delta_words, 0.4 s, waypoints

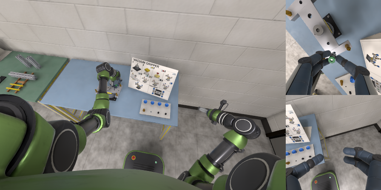R 397 637 276, 23 80 56, 93 -1 -37, 44, tips 0 -31 129, 12 30 131, -12 30 131. L -223 795 580, -7 100 -6, 76 9 65, 11, tips 0 14 145, 12 -15 146, -12 -14 146. Base. Camera 969, 0 85 52, 100 0 0

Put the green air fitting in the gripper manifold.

R right 0 close 1t500500500i500500500m500500500 L left 31 down 10 away 6 ccw 35 close 11t500491496i500508497m500508497
